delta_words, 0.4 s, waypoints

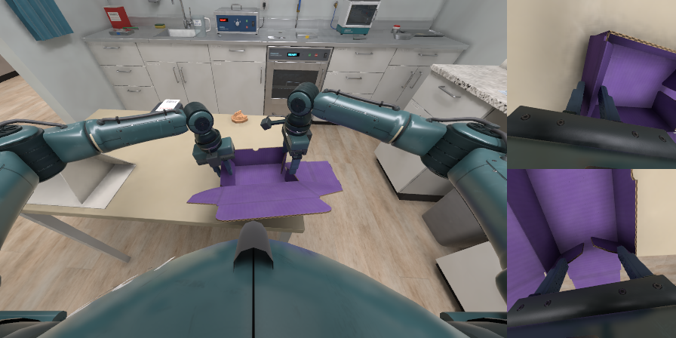R 117 404 400, -1 100 2, -11 -2 99, 87. L -95 434 371, 18 98 2, 98 -19 9, 25. Base. Head 0 49. Camera 1295, 0 75 66, 100 0 0

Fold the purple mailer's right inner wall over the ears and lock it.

R right 1 down 14 near 2 tipnear 1 open 1 L left 3 down 25 near 6 tipnear 7 tipleft 10 close 14 B500500500 E501500
